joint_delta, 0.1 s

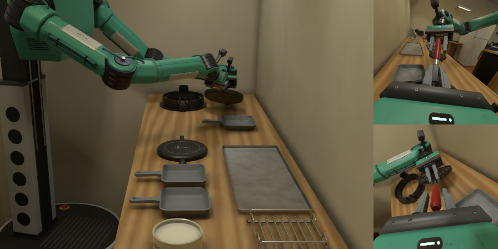R joints 62 8 -72 64 -76 47 -42, 679 169 164, 2 85 -53, 97 -15 -21, 36. L joints 39 22 -12 45 -68 99 -97, 682 250 132, -2 -100 -4, -100 2 0, 16. Torso joints 718. Base. Camera 1019 -1766 617, -22 93 -31, 97 24 1

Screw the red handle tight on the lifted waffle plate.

R489495521497483512229500 L500500500501501501500484 B500500500
